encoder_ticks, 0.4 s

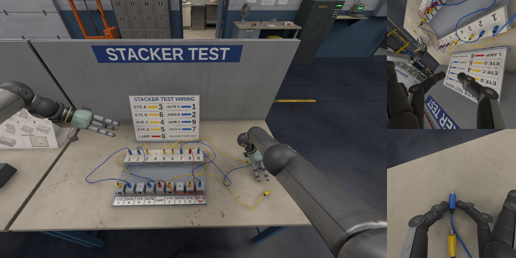R joints 59 8 -57 7 -50 -65 -100, 611 -405 17, -13 -61 -78, -97 25 -3, 14, tips 0 -15 145, 23 103 129, 0 16 147, -23 103 129. L joints 78 63 -78 68 -69 40 -22, 614 366 314, 22 -73 -65, 61 62 -49, 23, tips 0 21 145, 23 -102 129, 0 -19 147, -23 -99 133. Torso joints 921. Base. Head 0 45. Camera 135 3 790, 70 0 -71, 0 -100 0
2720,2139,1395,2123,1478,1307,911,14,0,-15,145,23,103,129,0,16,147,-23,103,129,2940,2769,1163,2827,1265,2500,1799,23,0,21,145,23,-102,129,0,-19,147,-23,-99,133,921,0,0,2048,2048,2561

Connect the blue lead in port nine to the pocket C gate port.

2714,2140,1397,2126,1489,1313,902,0,0,-9,144,23,103,129,0,11,145,-23,102,129,2941,2767,1162,2825,1264,2500,1798,23,0,21,145,23,-102,129,0,-20,147,-23,-102,129,921,0,0,2048,2048,2561
